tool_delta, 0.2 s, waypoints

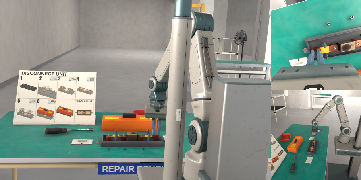R 110 439 1314, 0 100 0, -100 0 4, 9. Base. Camera 1339, 1 18 98, 100 -4 0

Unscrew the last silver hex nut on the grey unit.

R499501500499499439491 B500500500
